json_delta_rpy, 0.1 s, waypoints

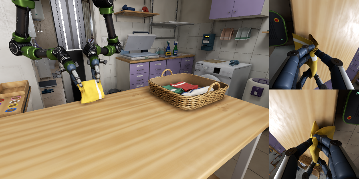R 365 -62 992, 42 27 -86, -90 5 -43, 0, tips 0 -8 146, 12 6 147, -12 7 148. L 364 43 1003, 42 -5 -90, 90 -4 42, 0, tips 0 8 146, 12 -6 148, -12 -7 148. Base. Camera 1187 -195 1263, -79 49 -36, 53 85 0

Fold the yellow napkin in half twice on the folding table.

{"right": {"position": {"x": 8.9, "y": 1.0, "z": 4.3}, "rotation": {"roll": -1.1, "pitch": 12.3, "yaw": 1.1}, "thumb": {"thumb_x": 0.0, "thumb_y": 18.5, "thumb_z": -9.1}, "index": {"index_x": 0.0, "index_y": -13.3, "index_z": -6.1}, "middle": {"middle_x": 0.0, "middle_y": -16.7, "middle_z": -7.9}}, "left": {"position": {"x": 8.9, "y": -0.6, "z": 2.0}, "rotation": {"roll": -1.3, "pitch": 11.7, "yaw": 0.7}, "thumb": {"thumb_x": 0.0, "thumb_y": -17.8, "thumb_z": -8.7}, "index": {"index_x": 0.0, "index_y": 15.4, "index_z": -7.0}, "middle": {"middle_x": 0.0, "middle_y": 15.0, "middle_z": -6.9}}, "base": {"forward": 0.5, "left": 0.0, "turn_left": 0.0}}
